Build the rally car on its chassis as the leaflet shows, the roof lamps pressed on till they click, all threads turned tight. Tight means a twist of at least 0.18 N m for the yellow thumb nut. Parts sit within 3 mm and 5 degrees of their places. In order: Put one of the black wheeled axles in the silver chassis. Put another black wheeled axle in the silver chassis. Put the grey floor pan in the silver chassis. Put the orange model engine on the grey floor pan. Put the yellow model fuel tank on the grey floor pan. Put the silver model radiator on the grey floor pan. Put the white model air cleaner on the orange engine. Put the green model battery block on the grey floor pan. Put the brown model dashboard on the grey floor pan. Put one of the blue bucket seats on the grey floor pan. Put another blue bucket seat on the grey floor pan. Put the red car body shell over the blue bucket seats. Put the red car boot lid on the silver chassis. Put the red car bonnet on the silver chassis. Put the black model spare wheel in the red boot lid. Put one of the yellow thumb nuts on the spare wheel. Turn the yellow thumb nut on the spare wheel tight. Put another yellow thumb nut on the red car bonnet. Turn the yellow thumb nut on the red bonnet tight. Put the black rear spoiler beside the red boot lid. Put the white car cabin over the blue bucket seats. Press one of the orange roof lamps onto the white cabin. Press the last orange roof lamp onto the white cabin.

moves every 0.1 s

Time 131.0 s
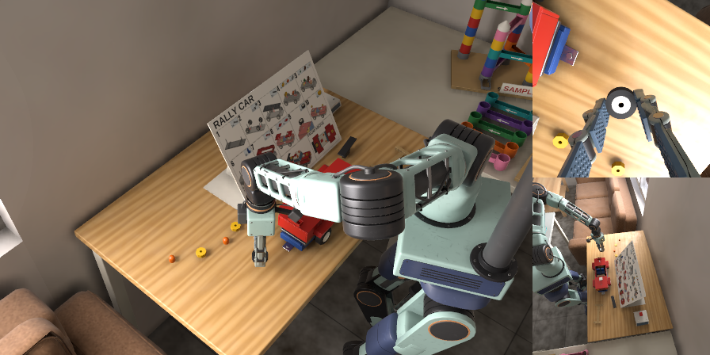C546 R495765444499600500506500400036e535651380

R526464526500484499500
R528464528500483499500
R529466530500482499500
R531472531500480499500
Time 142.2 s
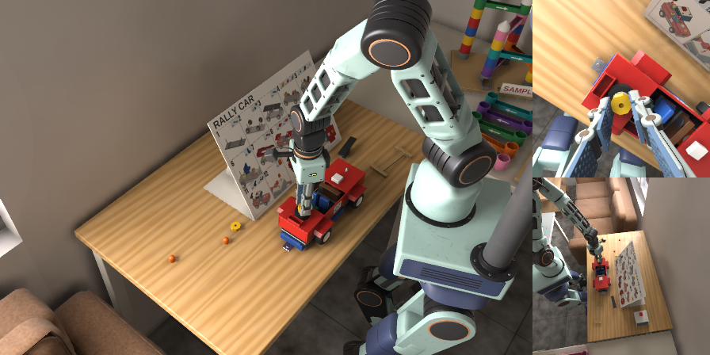C546 R522753468502600501479500598024e544608428

R500501500500546500500e492510480
R500500500500555500500
R500500500500557500500
R500500500500556500500e490513479
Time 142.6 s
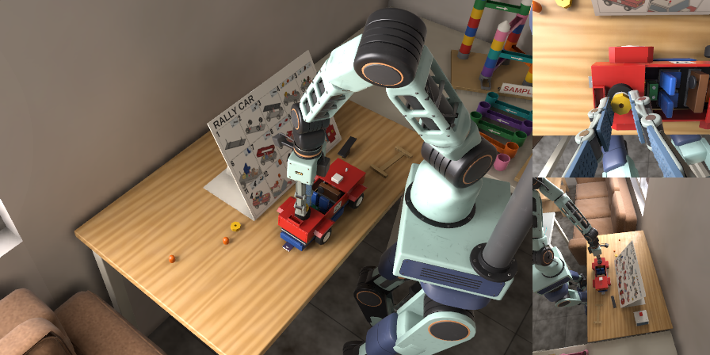C546 R522753468501600500552499585024e541612420

R500500500500556500500
R500500500500557500500e491515479
R500500500500557500500
R500500500500555500500e493516481
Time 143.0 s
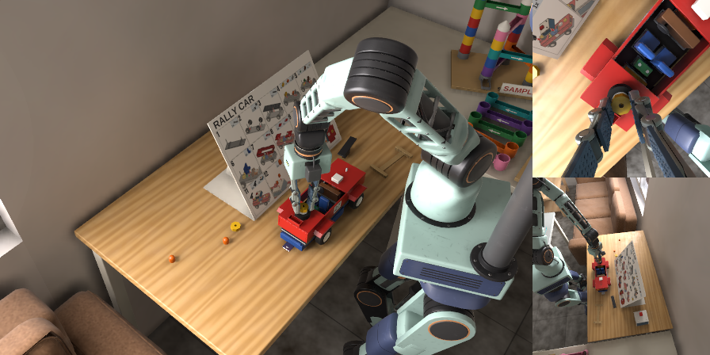C546 R522753468500600499599500517024e537618411

R500500500500556500500
R500500500500555500500
R500500500500557500500e494516482
R500500500500557500500
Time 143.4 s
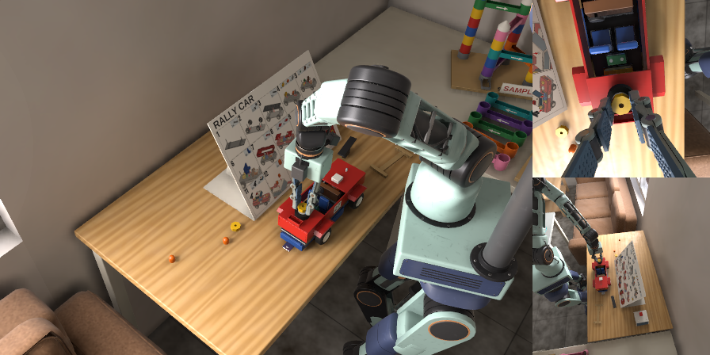C546 R522753468499600499578500437024e534625404

R500500500500556500500e495517484
R500500500500556500500
R500500500500557500500e496516485
R500500500500556500500
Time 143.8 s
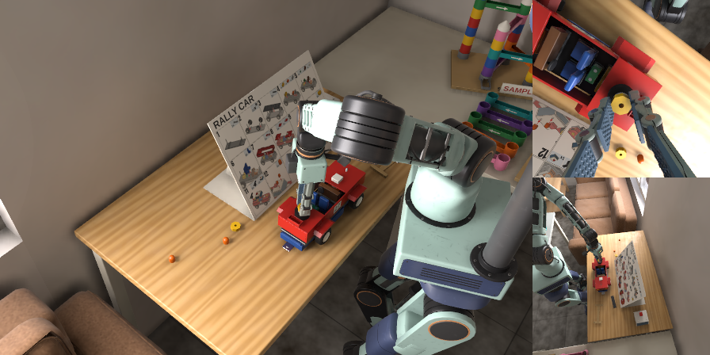C546 R522753468498600500504500400024e533632397

R500500500500556500500e497516487
R500500500500557500500
R500500500500556500500e498515489
R500500500500555500500
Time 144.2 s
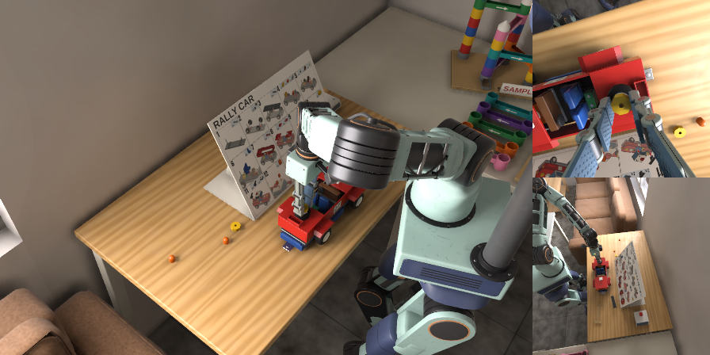C546 R521753468499600502427500431024e531639392

R500500500500551500500e498513492
R500500501500532500500
hold
hold
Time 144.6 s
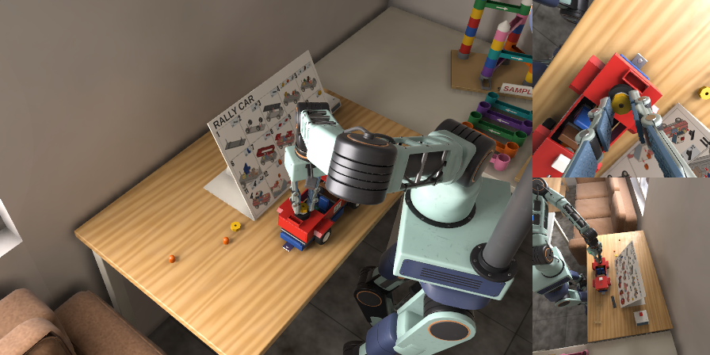C546 R521753468499600502404500474024e531642390

R500500500500500500500
hold
R500500500500500500510
hold
hold
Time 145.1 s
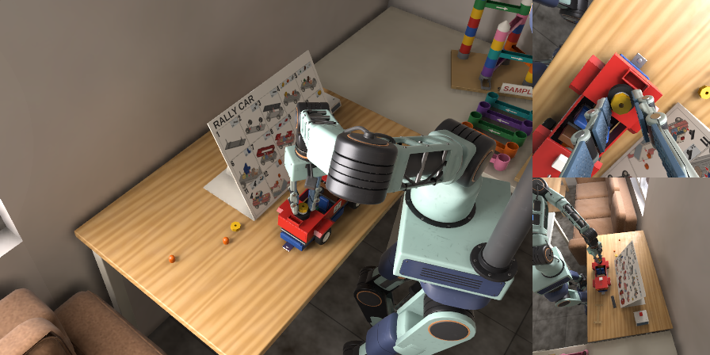C546 R521753468499600502403500474034e531642389

hold
R500500500500498500500
R500500500500487500500
R500500500500473500500e500495504
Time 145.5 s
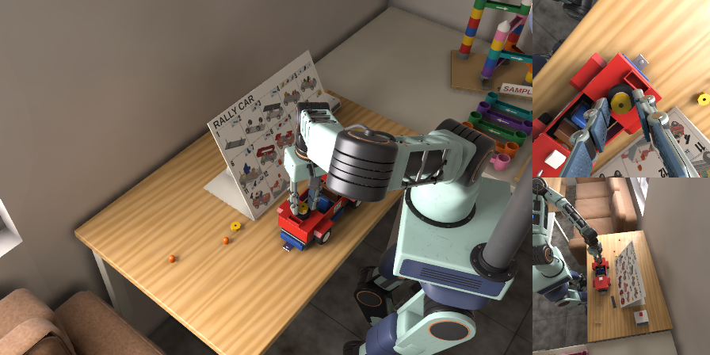C546 R521753468499600502408500461034e531641390

R500500500500459500500
R500500500500449500500e502488509
R500500501500444500500
R500500500500443500500e502486512
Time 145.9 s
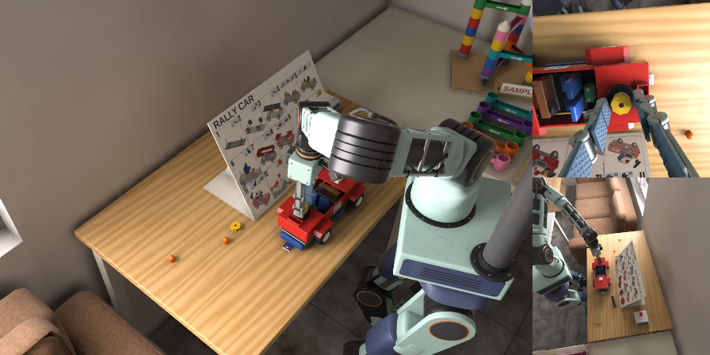C546 R521753468498600501461500408034e532636394

R500499500500444500500
R500499500500444500500
R500500500500443500500e503486512
R500500500500443500500
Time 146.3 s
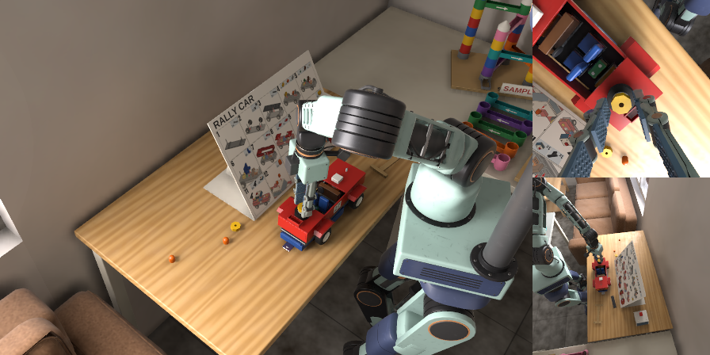C546 R521753468499600500544500410034e533630399

R500500500501443500500
R500500501501445500500e505486514
R500500500500444499500
R500500500500444499500e505486516
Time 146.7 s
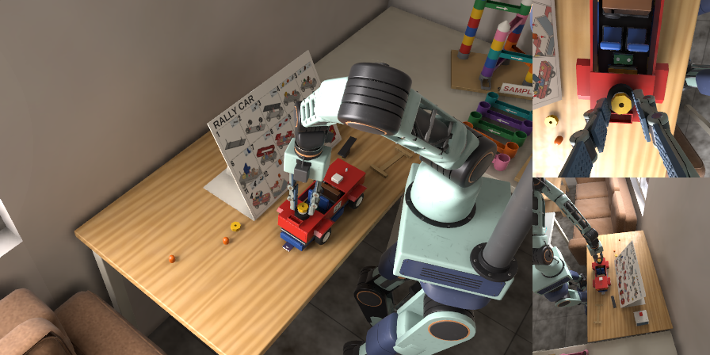C546 R521753469500600500596500473034e535623406

R500500500500444500500
R501500500500444500500e507485518
R500500500500443500500
R500500500500444500500e508486519
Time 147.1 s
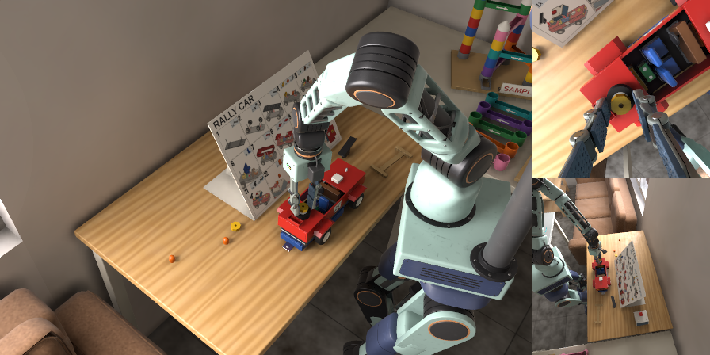C546 R522753469501600500584499555034e538616414

R500500500500443500500
R500500500500444500500e508488520
R500500500500444500500
R500500500500443500500
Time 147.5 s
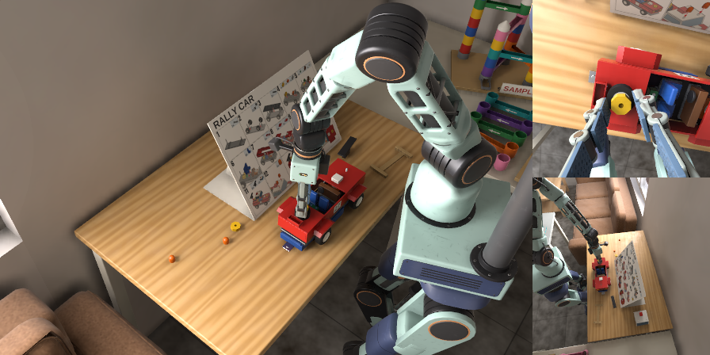C546 R522753469501600501514499599034e542611423

R500500500500445500500e508491519
R500499500500444500500
R501500499500444500500
R500500500499443500500e506493519
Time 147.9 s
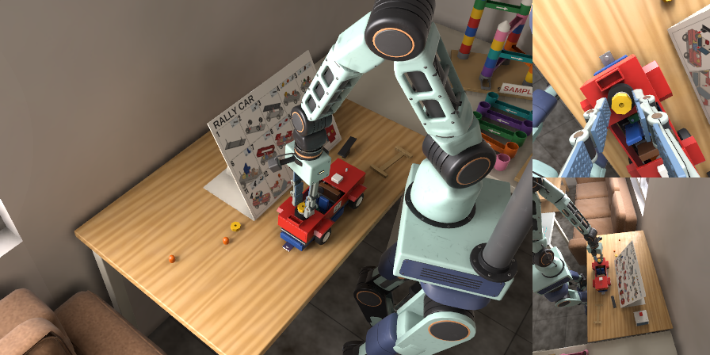C546 R522753468501600501443500582034e546607432

R500500500499444500500
R500500500500444500500
R500500500500446500500
R500500500500450500500e504497513
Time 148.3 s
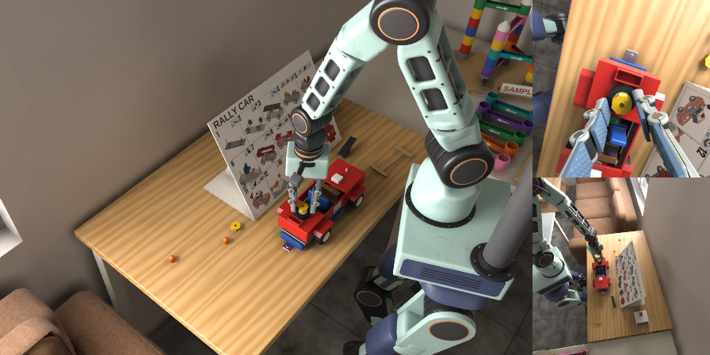C546 R522753468501600500400501502034e549605440

R500500500500464500500
R500500500500479500484
R500500500500491500500
hold
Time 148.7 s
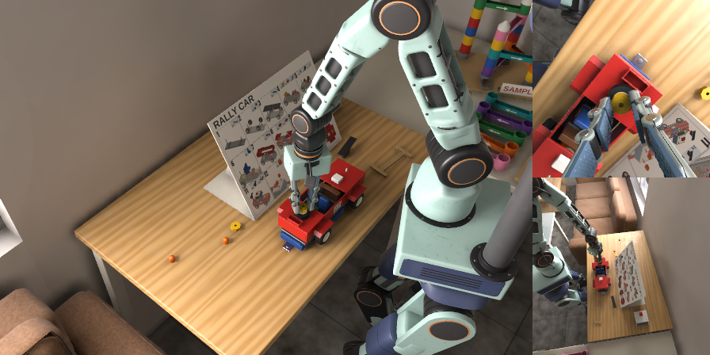C546 R522753468501600501403501474025e550604443

hold
hold
R500500500500500500491
R500500500500503500500
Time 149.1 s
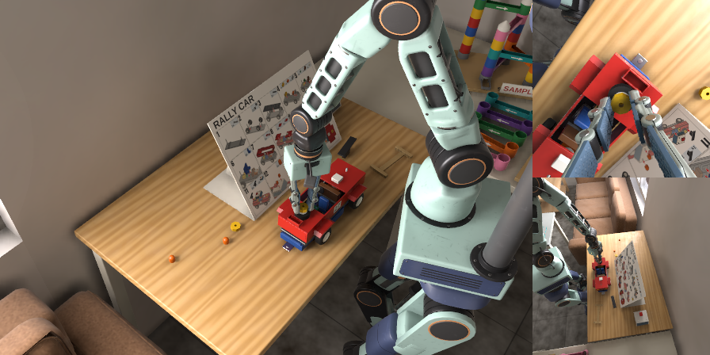C546 R522753468501600501403501474024e550604443

R500500500500521500500
R500500500500540500500
R500500500500550500500e495503485
R500500500500554500500
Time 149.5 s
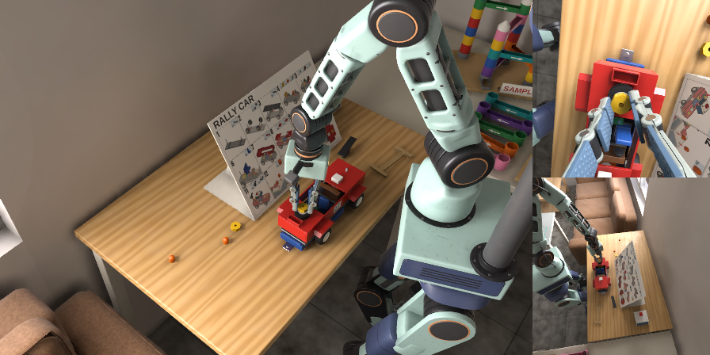C546 R522753469501600500406501534024e548605439

R500500500500557500500e493505481
R500500500500556500500
R500500500500556500500e493507479
R500500500500555500500
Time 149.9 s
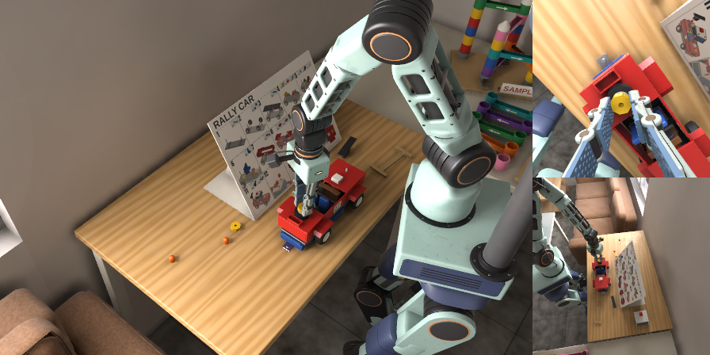C546 R522753469501600500464500593024e545607431

R500500500500556500500
R500500500500556500500e492509478
R500500500500557500500
R500500500500556500500
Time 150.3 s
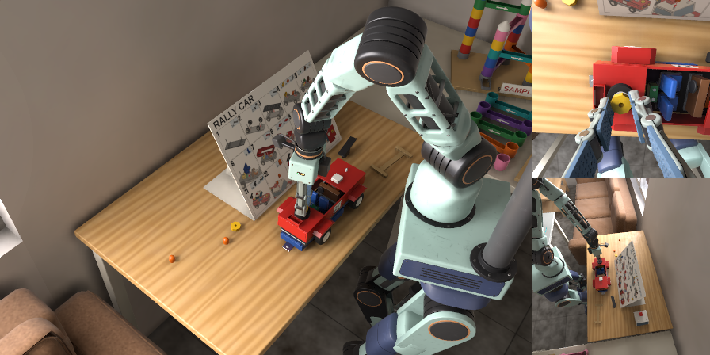C546 R522753468500600500547500588024e542611422

R500500500500555500500e491514476
R500500500500556500500
R500500500500556500500
R500500500500556500500e492516478
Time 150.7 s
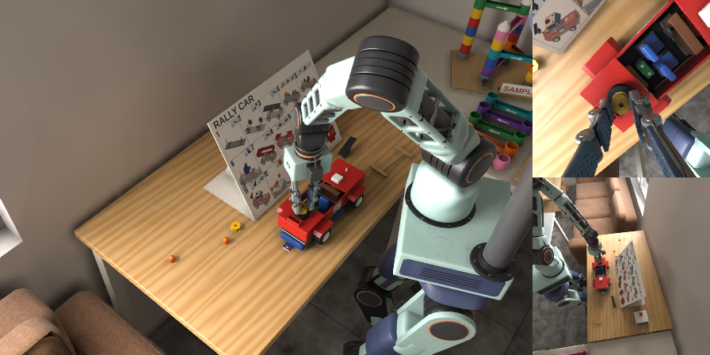C546 R522753468500600500597500524024e538617413

R500500500500557500500
R500500500500556500500e493518480
R500500500500557500500
R500500500500557500500
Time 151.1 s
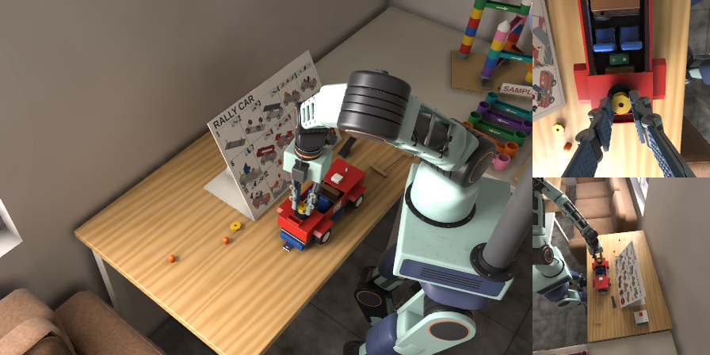C546 R521753468500600501582501442024e535625404

R500500500500557500500e494517484
R500500500500556500500
R501500500500556500500e495517486
R501500500500557500500
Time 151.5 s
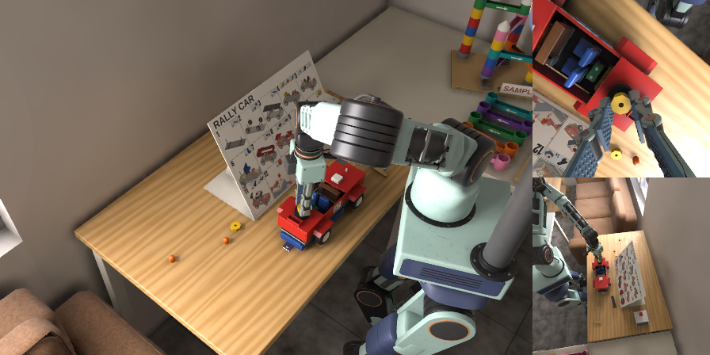C546 R521753468499600501510501401024e532632397

R500500500500556500500e496516489
R500500500499556500500
R500500500500556500500e496515491
R500500500500556500500
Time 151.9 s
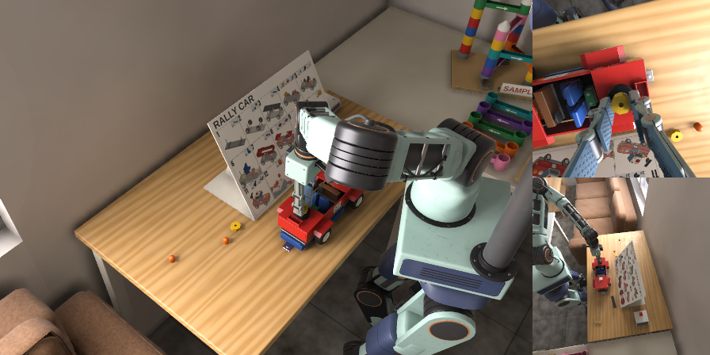C546 R521753468500600501432500427024e531639392

R500500500500553500500e497514492
R500500500500547500500
R500500500500529500500
R500500500499510500500
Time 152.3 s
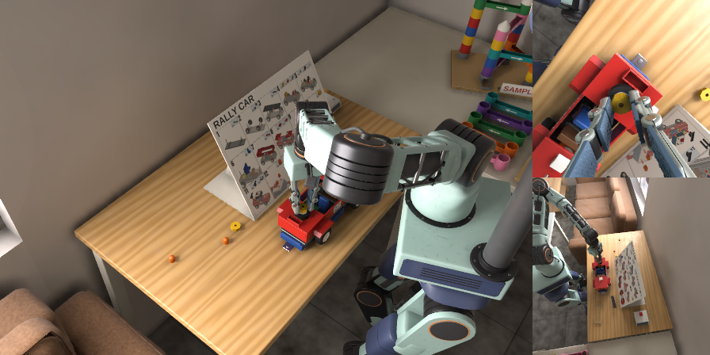C546 R521753468500600501404500473024e530643390

hold
R500500500500500500500
hold
R500500500500500500510
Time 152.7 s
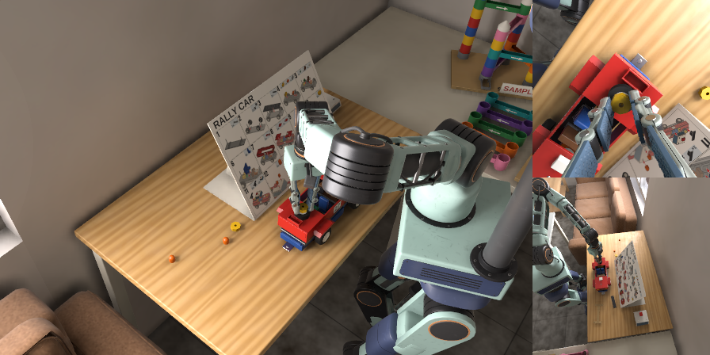C546 R521753468500600501403500474024e530643390

hold
hold
hold
R500500500500498500500
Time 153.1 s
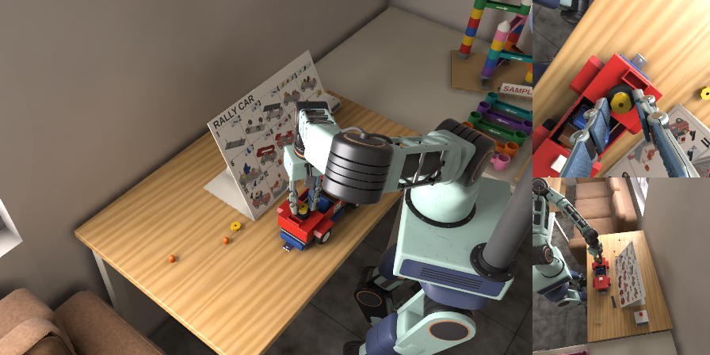C546 R521753468500600501404500474034e530643390

R500500500500487500500e500499500
R500500500500473500500
R500500500500459500500e502492505
R500499500500449500500
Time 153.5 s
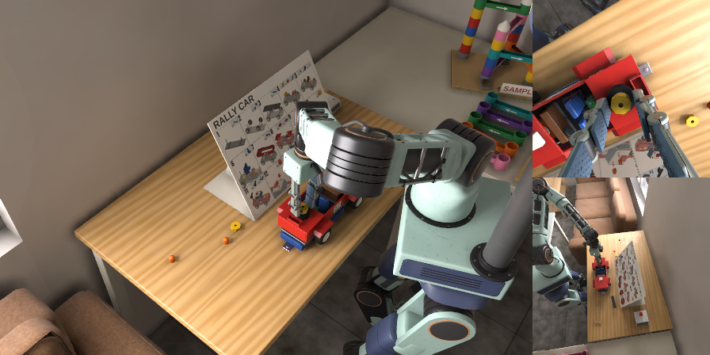C546 R521753468500600501426500432034e530641391

R500499500500445500500e503487508
R500500500500444500500
R499501500500444500500
R500500500500445500500e504486510
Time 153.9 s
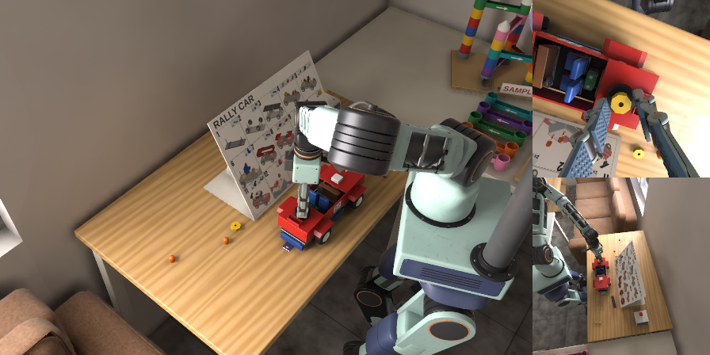C546 R521753468500600500502500400034e532634396

R500500500500443500500
R500500500500444500500e505485511
R501500500500444500500
R501500500500444500500e506484514
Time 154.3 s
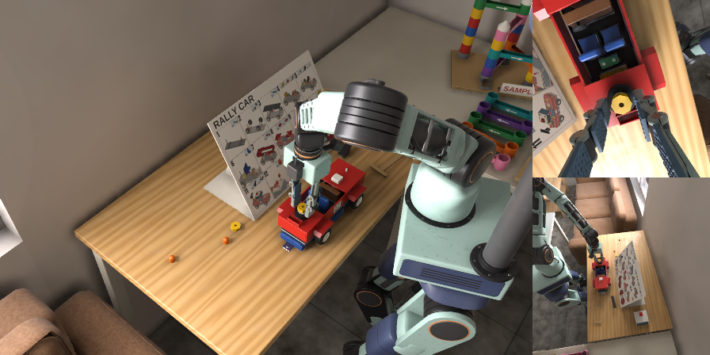C546 R521753468500600500576500435034e534628401

R500500500500444500500
R500499500500443500500e506484516
R500499500500444500500
R500500500500444500500e506485518
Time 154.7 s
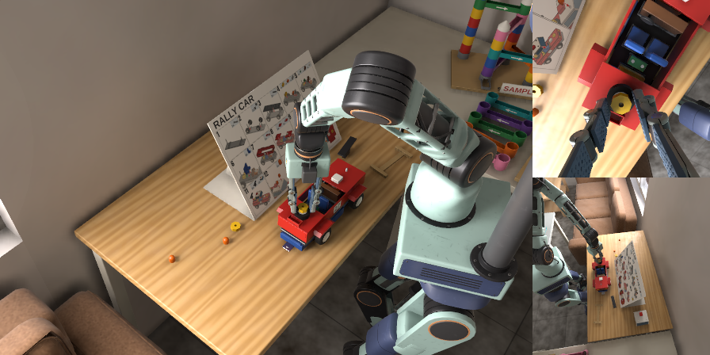C546 R521753468500600500599500515034e537620408

R500500500500444500500
R500500500500444500500
R501500500500444500500e507486521
R500500500500444500500
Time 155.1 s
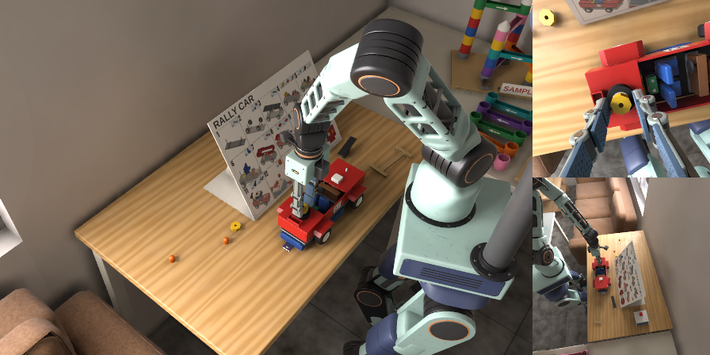C546 R522753468500600500563500578034e540614417

R500500500500443500500
R500500501500443500500e508490521
R500500501500443500500
R500500499500444500500
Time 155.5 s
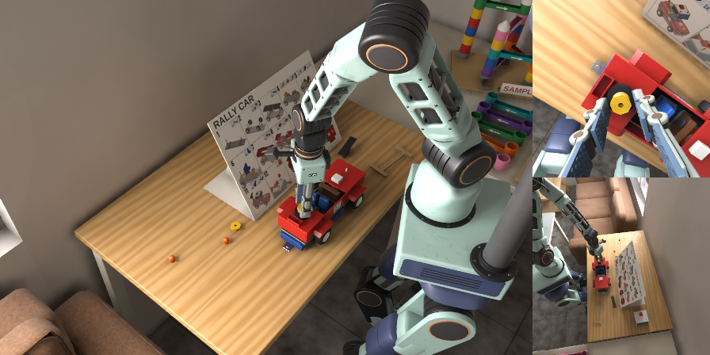C546 R522753468500600500471500596034e544609427

R500500500500443500500e507492519
R500500500500445500500
R500500500500444500500
R500500500500444500500
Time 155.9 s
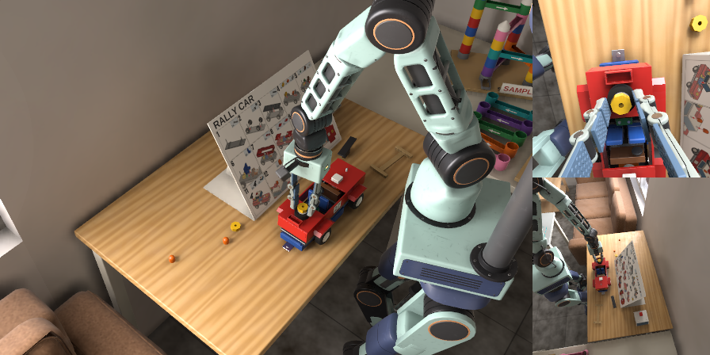C546 R522754469501600500409500541034e547606436

R500500500500446500500e505496514
R500499500500451500500
R500500500500464500500
R500500500500478500484
